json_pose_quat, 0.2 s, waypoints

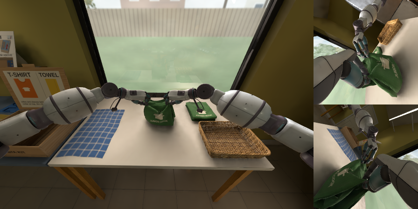R 830 -81 178, 54 30 -79, 3 93 38, 0, tips 19 46 154, 28 65 155, 6 62 154. L 834 77 174, 52 -31 -80, -1 93 -37, 0, tips 22 -45 154, 29 -65 155, 6 -62 153. Base. Head 0 35. Camera 233 0 581, 82 0 -57, 0 -100 0
{"right": {"position": [0.830, -0.081, 0.178], "rotation": [0.272, 0.069, 0.943, 0.181], "gripper": 0.000, "thumb": [0.019, 0.046, 0.154], "index": [0.028, 0.065, 0.155], "middle": [0.006, 0.062, 0.154]}, "left": {"position": [0.834, 0.077, 0.174], "rotation": [0.264, -0.056, 0.946, -0.178], "gripper": 0.000, "thumb": [0.022, -0.045, 0.154], "index": [0.029, -0.065, 0.155], "middle": [0.006, -0.062, 0.153]}, "base": [0.000, 0.000, 0.000], "head": [0.000, 0.609]}

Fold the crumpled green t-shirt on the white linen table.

{"right": {"position": [0.807, -0.081, 0.162], "rotation": [0.271, 0.069, 0.943, 0.180], "thumb": [0.024, 0.075, 0.142], "index": [0.029, 0.047, 0.148], "middle": [0.007, 0.054, 0.150]}, "left": {"position": [0.811, 0.078, 0.158], "rotation": [0.264, -0.056, 0.946, -0.179], "thumb": [0.024, -0.074, 0.142], "index": [0.029, -0.043, 0.146], "middle": [0.007, -0.056, 0.150]}}
